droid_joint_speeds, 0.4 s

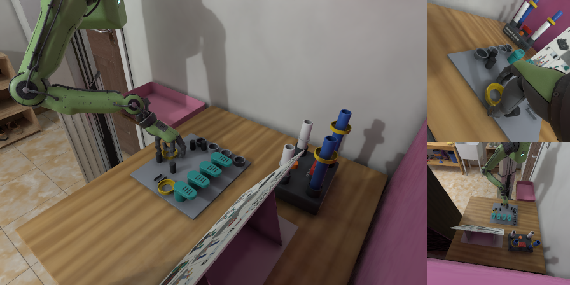R joints -37 30 118 -48 42, 290 -302 25, 0 0 -100, 96 -29 0, 71, tips 15 3 125, 24 90 125, 6 90 125, -10 40 66. Torso joints 812. Base. Camera 418 -1075 662, 3 79 -61, 100 -4 0

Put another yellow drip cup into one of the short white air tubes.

[0.00, 0.00, 0.00, 0.00, 0.00, 0.37, 0.000, 0.013, 0.000, 0.000, -0.018, 0.000, 0.000, -0.017, 0.000, 0.000, 0.000, 0.000, 0.000, 0.000, 0.000, 0.000]
